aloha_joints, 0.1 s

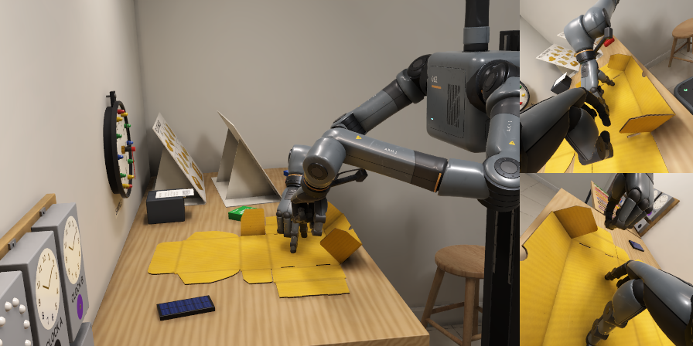R joints 48 30 -65 94 47 -51 14, 555 71 814, 1 1 -100, 54 84 1, 67, tips 16 -10 122, 29 104 124, 6 44 73, -13 40 66. L joints 25 50 -19 103 85 -80 -48, 543 215 883, 1 0 -100, -17 99 -1, 2, tips 13 -29 107, 24 -50 108, 6 -45 63, -14 -43 57. Torso joints 644. Base. Camera 812 1451 1331, -12 -97 -23, -99 13 -5
[0.432, 0.865, -0.333, 1.792, 1.475, -1.402, -0.845, 0.03, 0.013, -0.029, 0.107, 0.024, -0.050, 0.108, 0.006, -0.045, 0.063, -0.014, -0.043, 0.057, 0.836, 0.520, -1.131, 1.648, 0.828, -0.888, 0.236, 0.70, 0.016, -0.010, 0.122, 0.029, 0.104, 0.124, 0.006, 0.044, 0.073, -0.013, 0.040, 0.066, 0.644, 0.000, 0.000, 0.000]

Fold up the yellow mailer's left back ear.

[0.517, 0.814, -0.334, 1.586, 1.493, -1.384, -0.931, 0.21, 0.016, -0.018, 0.108, 0.026, -0.070, 0.109, 0.006, -0.043, 0.070, -0.014, -0.042, 0.061, 0.825, 0.516, -1.144, 1.630, 0.830, -0.877, 0.224, 0.68, 0.017, -0.009, 0.123, 0.028, 0.102, 0.124, 0.006, 0.044, 0.073, -0.013, 0.040, 0.066, 0.643, 0.000, 0.000, -0.001]
